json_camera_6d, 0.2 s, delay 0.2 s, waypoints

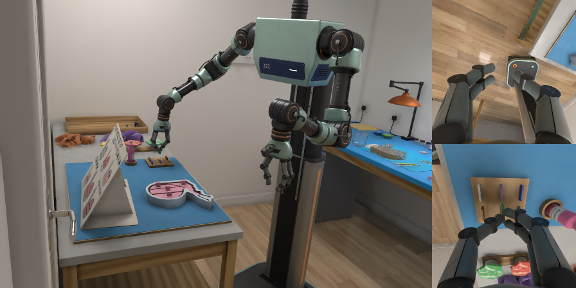R -289 21 1947, -17 96 24, -88 -3 -48, 0, tips 0 -9 145, 12 8 146, -12 7 147. L 188 125 1222, -7 96 29, -67 -26 70, 30, tips 0 24 146, 12 -23 147, -12 -23 147. Base. Camera 691, 8 -96 -29
{"right": {"position": [-0.289, 0.021, 1.947], "rotation": [0.452, 0.292, -0.843, -0.876, -0.033, -0.482], "gripper": 0.000, "thumb": [0.000, -0.009, 0.145], "index": [0.012, 0.008, 0.146], "middle": [-0.012, 0.007, 0.147]}, "left": {"position": [0.188, 0.125, 1.222], "rotation": [-0.741, 0.140, -0.657, -0.668, -0.261, 0.697], "gripper": 0.030, "thumb": [0.000, 0.024, 0.146], "index": [0.012, -0.023, 0.147], "middle": [-0.012, -0.023, 0.147]}, "base": [0.000, 0.000, 0.000]}

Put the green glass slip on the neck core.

{"right": {"position": [-0.257, 0.032, 1.846], "rotation": [0.728, 0.256, -0.637, -0.672, 0.078, -0.737], "gripper": 0.000, "thumb": [0.000, 0.002, 0.140], "index": [0.012, 0.000, 0.143], "middle": [-0.012, -0.002, 0.143]}, "left": {"position": [0.188, 0.126, 1.222], "rotation": [-0.741, 0.139, -0.657, -0.668, -0.262, 0.697], "gripper": 0.030, "thumb": [0.000, 0.025, 0.146], "index": [0.012, -0.023, 0.147], "middle": [-0.012, -0.023, 0.147]}, "base": [0.000, 0.000, 0.000]}
